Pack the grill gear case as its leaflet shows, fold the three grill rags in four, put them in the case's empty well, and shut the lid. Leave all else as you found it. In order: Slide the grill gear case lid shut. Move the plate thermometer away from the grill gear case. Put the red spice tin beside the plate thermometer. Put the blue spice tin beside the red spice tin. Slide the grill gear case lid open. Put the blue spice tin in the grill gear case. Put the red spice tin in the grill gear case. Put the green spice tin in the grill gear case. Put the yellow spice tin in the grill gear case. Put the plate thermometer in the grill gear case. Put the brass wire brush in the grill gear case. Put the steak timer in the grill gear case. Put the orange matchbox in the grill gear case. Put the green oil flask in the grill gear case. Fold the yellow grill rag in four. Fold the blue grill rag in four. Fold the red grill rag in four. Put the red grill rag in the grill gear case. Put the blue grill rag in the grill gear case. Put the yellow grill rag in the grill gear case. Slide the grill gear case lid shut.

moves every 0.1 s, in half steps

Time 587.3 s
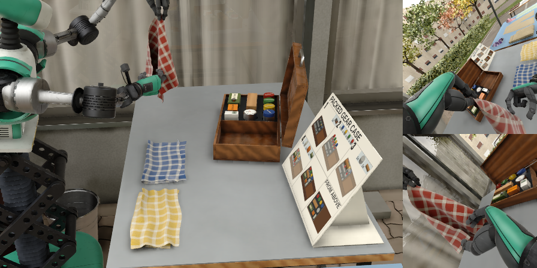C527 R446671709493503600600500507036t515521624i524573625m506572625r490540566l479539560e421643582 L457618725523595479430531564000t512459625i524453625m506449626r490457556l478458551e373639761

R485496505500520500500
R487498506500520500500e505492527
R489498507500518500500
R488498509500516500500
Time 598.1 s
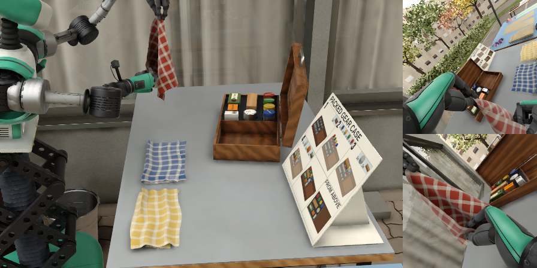C527 R442674722510504599600500490000t514539625i523551626m507552626r490541558l479541552e421651599 L457618725523595479430531564000t512459625i524453625m506449626r490457556l478458551e373639761

Rr499501499l500501499
hold
hold
Rr500501499
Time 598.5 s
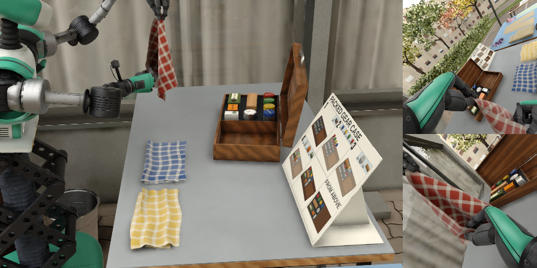C527 R442674722510504599600500490000t514539625i523551626m507552626r490541557l478542551e421651599 L457618725523595479430531564000t512459625i524453625m506449626r490457556l478458551e373639761

hold
Rr500502499
hold
hold
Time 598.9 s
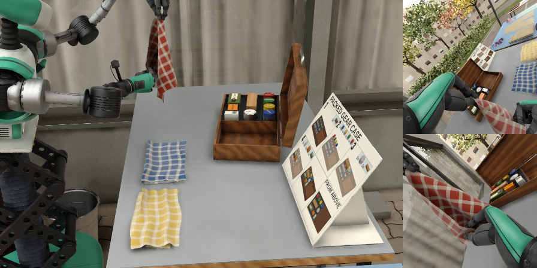C527 R442674722510504599600500490000t514539625i523551626m507552626r490543556l478542551e421651599 L457618725523595479430531564000t512459625i524453625m506449626r490457556l478458551e373639761

hold
hold
hold
hold
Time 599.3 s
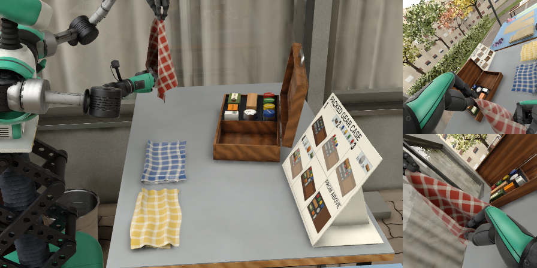C527 R442674722510504599600500490000t514539625i523551626m507552626r490543556l478542551e421651599 L457618725523595479430531564000t512459625i524453625m506449626r490457556l478458551e373639761

hold
hold
R500498500e496522494
Re493538489
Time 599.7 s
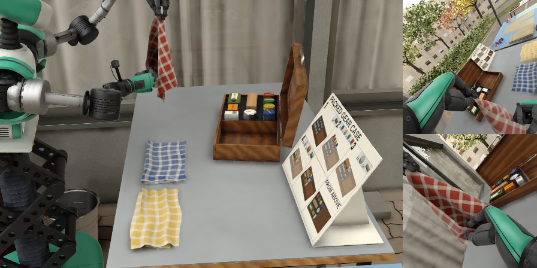C527 R442674722510504599600500490000t514539625i523551626m507552626r490543556l478542551e421653598 L457618725523595479430531564000t512459625i524453625m506449626r490457556l478458551e373639761

R503498499502498501500e491542484
R503498497504488501500e493530474
R507498494504476500500 L500498500
R507500492504472500500 L502500501
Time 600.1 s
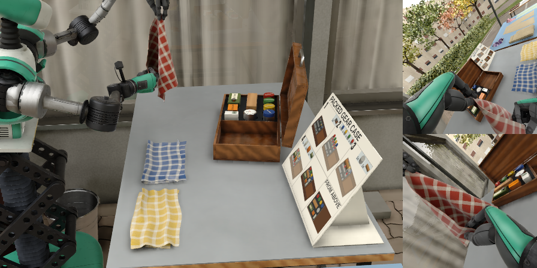C527 R443674722499502600600500501000t514539625i523551626m507552626r490543556l478542551e420659594 L457618725523595479430531564000t512459625i524453625m506449626r490457556l478458551e373639761

R508500490504472501500
R508498490504470501500 L502498501
R509496488504470501500 L501498503
R509498488504470500500 L503500503500498500500
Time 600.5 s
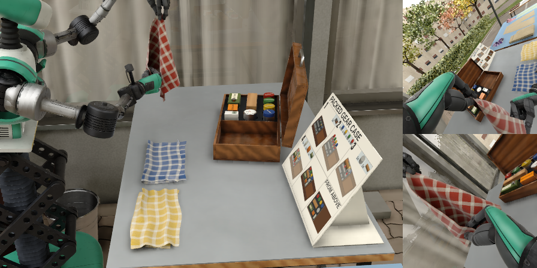C527 R443673720478499598598501522000t514539625i523551626m507552626r490543556l478542551e419660588 L457618726523595479430531564000t512459625i524453625m506449626r490457556l478458551e373639761

R506496489506472500500
R506496489504472500500 L503500503499496502500
R506494489504474501500 L503498503499496502500
R514500486502476501500 L502500501500494500500
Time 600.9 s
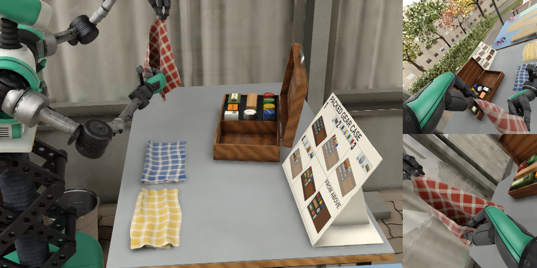C527 R444672718460496591592501540000t514539625i524551626m507552626r490543556l478542551e412676586 L458618726522595480428530562000t512459625i524453625m506449626r490457556l478458551e373639761

R515504482504476501500 L502500501500494500500
R513502481504472501500 L503500503500494500500
R511494483504472500500 L505500504500492500500
R509490480500482496500 L505502504502488501500
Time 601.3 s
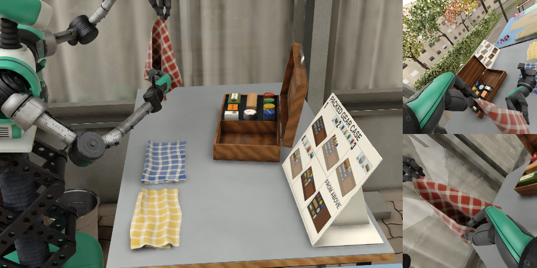C527 R446673714444494582583500556000t514539625i524551626m507552626r490543556l478542551e403689593 L459618727523595481424530558000t512459625i524453625m506449626r490457556l478458551e373639761

R506490477492496493500 L505502504501484503500
R508486471484504490500 L505500504501482503500
R509484469481506487500 L505500504499478502500
R512484468480506486500 L509504505499474502500
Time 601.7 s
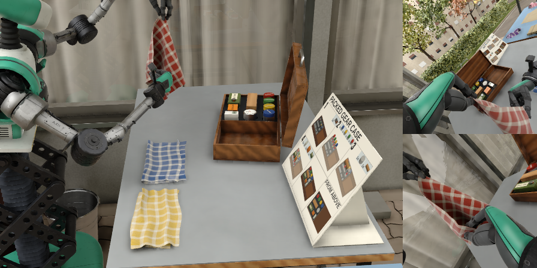C527 R448671708446507584584500554000t514539625i524551626m507552626r490543556l478542551e407683586 L460619728524596484416529547000t512459625i524452625m506449626r490457556l478458551e372638762

R512484468480506486500 L509506505501472503500
R514482469478508485500 L508506507501470503500
R514480469476508483500 L508504507501468503500e492492505
R514478467476510483500 L511506506500468504500e495492502
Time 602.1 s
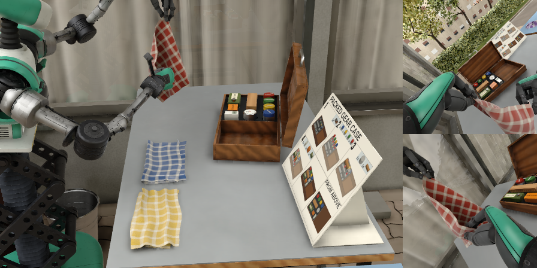C527 R451668702452526584587499550000t514539625i524551626m507552626r490543556l478542551e412672577 L462620730525596490408527527000t512459625i524452625m506449626r490457556l478458551e370638763

R512478466476510485500 L511508506500468504500e500490500
R514478469476510485500 L511510506500470504500
R515478469476512485500 L510510508499472504500
R517476472474512484500 L510510508499474502500
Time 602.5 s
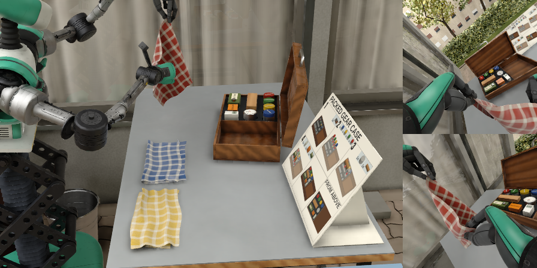C527 R455664695464545582591497542000t514539625i524551626m507552626r490543556l478542551e415660570 L465623731524597494403524507000t513459625i524452625m506449626r490457556l478458551e371637762

R517476472474512484500 L510512508499478502500
R516474474474514484500 L511514506499482504500
R517476476473514486500 L510516508499486504500
R518476479473514486500 L510516508499490502500
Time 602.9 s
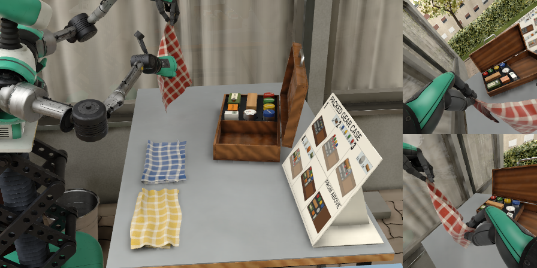C527 R459660689477563574594495534000t514539625i524551626m507552626r490543556l478542551e416651568 L467626733522597496403522495000t513459625i524452625m506450626r490457556l478458551e372637762

R518476481473514486500 L509516510499494502500
R515474482473514486500 L509516510497498501500
R516474485473514488500 L510516508497500501500
R518474485474514488500 L510516508497500501500
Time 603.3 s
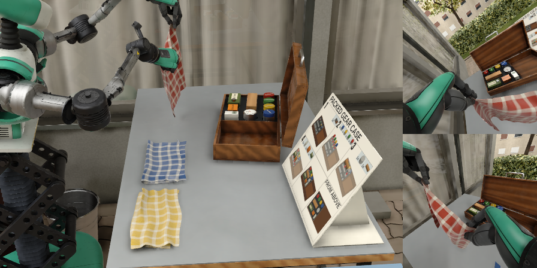C527 R464656685490577563596492526000t514539625i524551626m507552626r490543556l478542551e418644569 L469629735521598495402521494000t513459625i524452625m506450626r490457556l478458551e372638762

R517476487474514488500 L510518508497500501500
R517476489476514491500 L510518508496500500500
R516476491476514491500 L509518510496500500500
R517478494476514491500 L507518509495500502500
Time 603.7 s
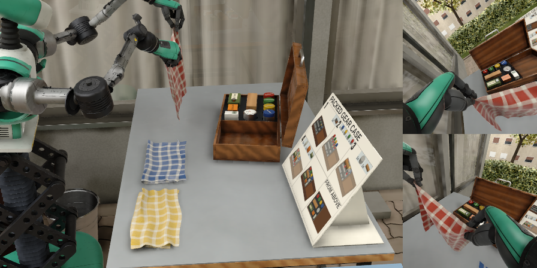C527 R468651682501587549598489518000t514539625i523551626m507552626r490543556l478542551e420637574 L471633736520598492402520493000t513459625i524452625m506450626r490457556l478458551e372640762

R517480495476514491500 L508518507
R516480497477512492500 L509518505497500501500
R516480497479512492500 L508518507497498501500
R515482499479512494500 L506516507497500501500
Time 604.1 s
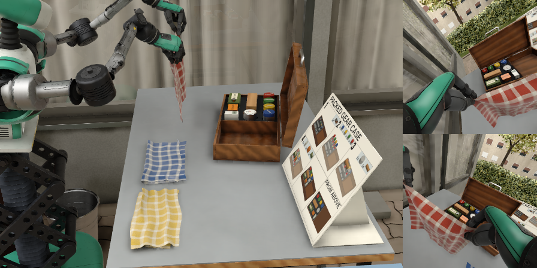C527 R472648681510593534598486511000t514539625i523551626m507552626r490543556l478542551e421630581 L473637738519598490402518492000t513459625i524452625m506450626r490457556l478458551e372641762

R513482500481512495500 L506516507497500501500
R512484502481510495500 L507516505497500501500
R512486502482510496500 L507514505496500500500
R514486503484510496500 L505514504
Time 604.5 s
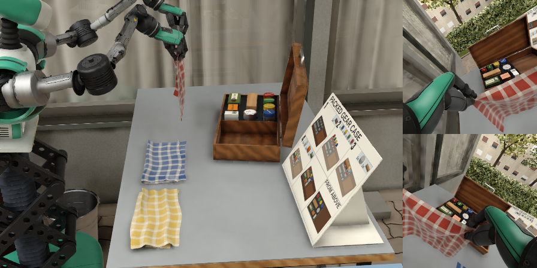C527 R475645681514597521599484505000t514539625i523551626m507552626r490543556l478542551e421625588 L474640739518598488402517492000t513459625i524452625m506450626r490457556l478458551e372643761

R511488504486510497500 L504512506497500501500
R506492502491506497500 L501508503
R502496501494502498500 L500502500
hold
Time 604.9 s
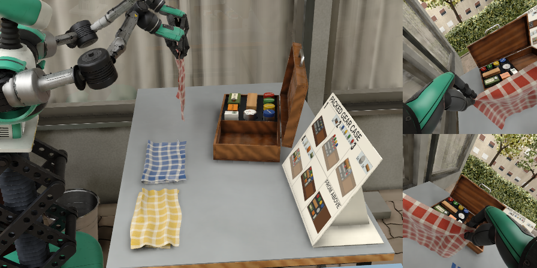C527 R476643681516598514598483503000t514539625i523551626m507552626r490543556l478542551e421622593 L474642739518598487402517492000t513459625i524452625m506450626r490457556l478458551e372644761

hold
hold
hold
hold
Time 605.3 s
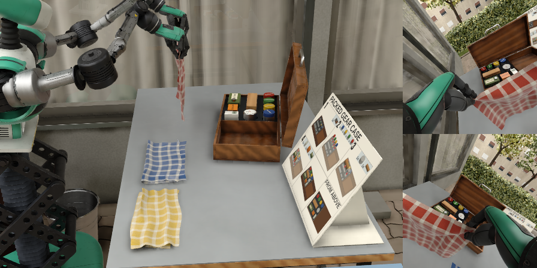C527 R476643681516598514598483503000t514539625i523551626m507552626r490543556l478542551e420622593 L474642739518598487402517492000t513459625i524452625m506450626r490457556l478458551e372644761

hold
hold
hold
hold
hold
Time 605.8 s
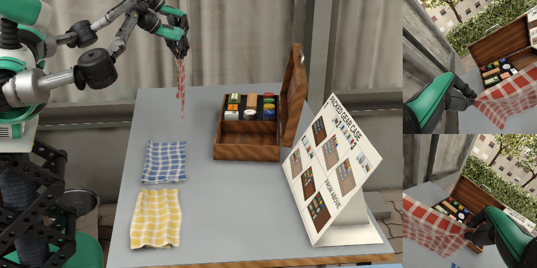C527 R476643681516598514598483503000t514539625i523551626m507552626r490543556l478542551e420622593 L474642739518598487402517492000t513459625i524452625m506450626r490457556l478458551e372643761

hold
hold
R511506500 L513506500
R525516501e500502504 L527512501
R538526501 L542518503502500501500
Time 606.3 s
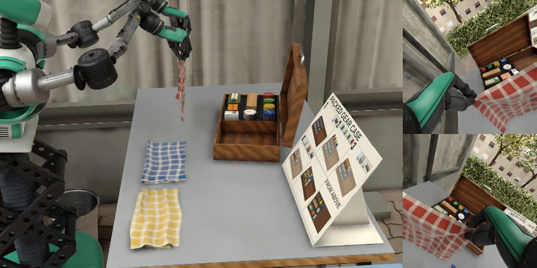C527 R479645681516598514598483503000t514539625i523551626m507552626r490543556l478542551e421623594 L478643739518598487402517492000t513459625i524452625m506450626r490457556l478458551e374644760

R547528500 L547520505
R549532499498500499500 L550526503503498499500
R547530500 L546526502
R533530502 L532526501503500499500
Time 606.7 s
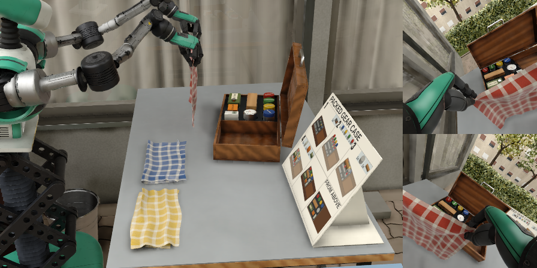C527 R489652681516598513599483503000t514539625i523551626m507552626r490543556l478542551e421626597 L488649740518598488402517492000t513459625i524452625m506450626r490457556l478458551e380643755

R522532499498500499500 L515528501503500499500
R504530500 L496528500
R489528500 L483526500503498499500
R475524499499500497500 L472522500503500497500e471514528
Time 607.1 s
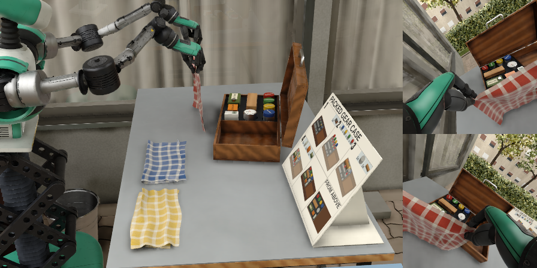C527 R489658681516598512598483504000t514539625i523551626m507552626r490543556l478542551e422629597 L487654740518598491402518492000t513459625i524452625m506450626r490457556l478458551e379646755

R467522498 L465520498
R460518498497500497500e499500478 L458516497503500499500
R456516499497500497500e500498483 L456514497501500498500
R456514497497500497500e499498480 L454512498501500496500
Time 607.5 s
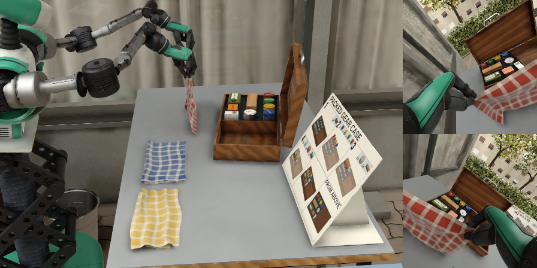C527 R481662681519598511598480504000t514539625i523551626m507552626r490543556l478542551e422629593 L479658740520598492402520492000t513459625i524452625m506450626r490457556l478458551e371649762

R454512498499500497500 L454510498501500496500
R454510498497500497500 L454508498503500497500
R452508497498500495500 L454508498503500497500
R454510498498500495500 L454510498502500494500
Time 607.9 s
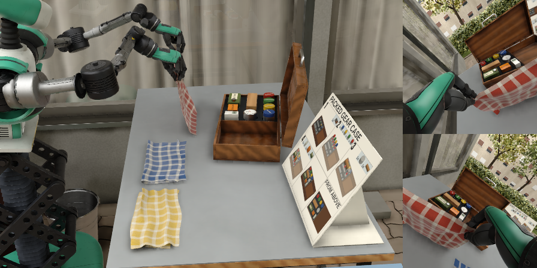C527 R472664680523597510597477504000t514539625i523551626m507552626r490543556l478542551e422630590 L469660740524597494403523493000t513459625i524452625m506450626r490457556l478458551e362651767

R454514498498500495500 L456516497502500494500
R458520499498500495500 L460522498501500496500
R460524500498500495500 L462528499503500497500
R464530500497502497500e500502504 L465530498501500496500
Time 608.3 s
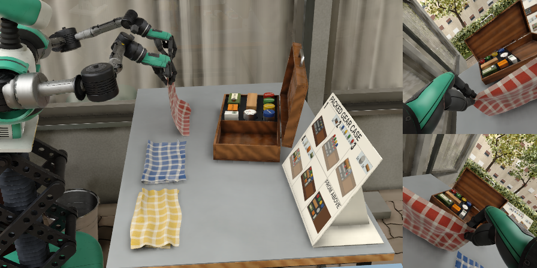C527 R463669680526596508596473504000t514539625i523551626m507552626r490543556l478542551e422631589 L461665739527596496404527493000t513459625i524452625m506450626r490457556l478458551e352652771

R464530500498502495500 L465530498501500496500
R464530500498500495500 L467530498502500494500
R464532500498500495500 L467532498502500494500
R465534498498500495500 L467532498502500494500
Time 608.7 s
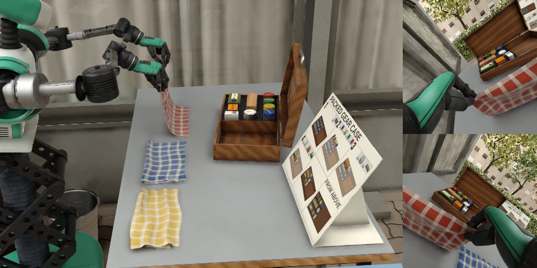C527 R456675680530595506595469504000t514539625i523551626m507552626r490543556l478542551e422633590 L455671739531595498405531493000t513459625i524452625m506450626r490457556l478458551e342652774

R467532498498500493500 L468532499502500494500
R473528499 L473526499
R479522499500500496500 L479520499501500498500
R487510500 L487510500
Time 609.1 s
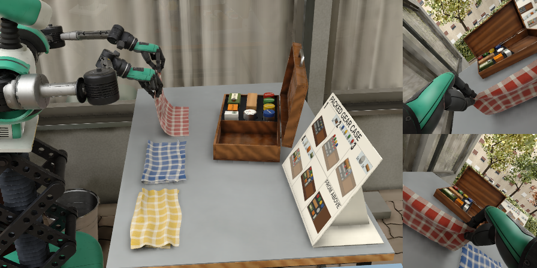C527 R451680679534594506594466504000t514539625i523551626m507552626r490543556l478542551e422635591 L450676739534594499406534494000t513459625i524452625m506450626r490457556l478458551e335650775

R494504500
hold
R500500500 L500500500
hold
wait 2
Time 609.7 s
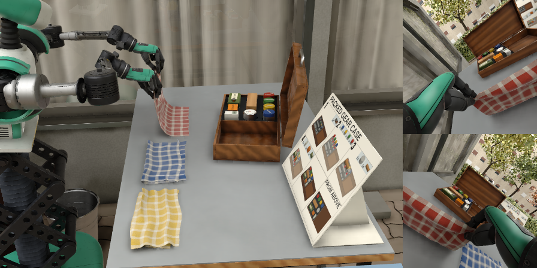C527 R451680679534594506594466504000t514539625i523551626m507552626r490543556l478542551e422636591 L449677739534594499406534494000t513459625i524452625m506450626r490457556l478458551e334649776

R490508498 L490508498501500498500
R481518499499500497500e500500511 L481518499501500496500
R473526499498500495500 L473528499502500494500
R468528499498500495500 L468530499502498494500
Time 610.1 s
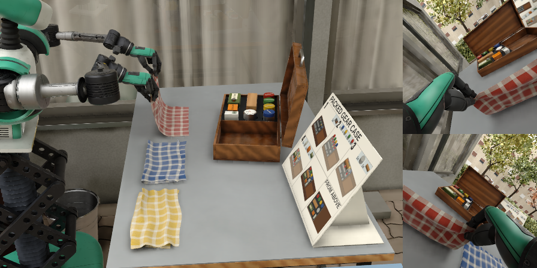C527 R447684679536593505593464505000t514539625i523551626m507552626r490543556l478542551e422636592 L446681739536593500407536494000t513459625i524452625m506450625r490457556l478458551e330648776

R468530499498502495500 L468532499502498494500
R468530499 L468530499501500496500
R471528498499500497500 L471530498501500496500
R474526497499500497500 L473526499501500496500
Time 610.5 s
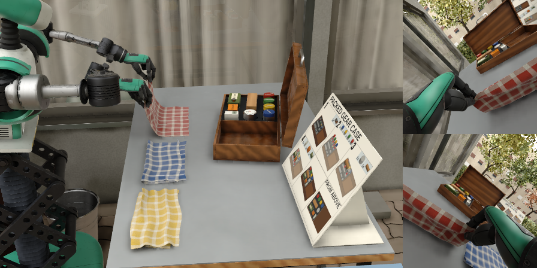C527 R441690679538592504592461505000t514539625i523551626m507552626r490543556l478542551e423639595 L439687738539592501408539494000t513459625i524452625m506450625r490457556l478458551e323644776

R475524499497500497500 L475526497501500496500
R475522499497500497500 L477524500
R477522500500500496500 L477524500501500498500
R477524498e499508515 L477522500501500496500
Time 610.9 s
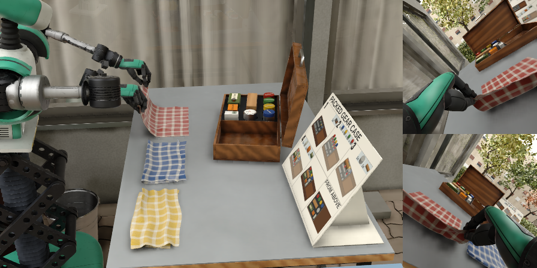C527 R436695679541591503591459505000t514539625i523551626m507552626r490543556l478542551e422642598 L435692738541591502409541494000t513459625i524452625m506450625r490457556l478458551e320640776

R478520501499500497500 L479520499503500497500
R481516499 L482518498
L489510500
R496504499 L496502500
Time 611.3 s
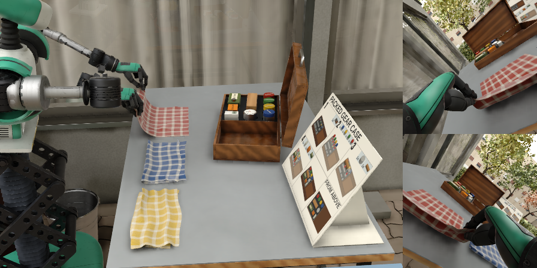C527 R433698679542591502591458505000t514539625i523551626m507552626r490543556l478542551e422644600 L432695738542591503410542495000t513459625i524452625m506450625r490457556l478458551e318638776

hold
hold
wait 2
R513498500499500502500 L515500501499500502500
R527498501500500506500 L530500500500500506500
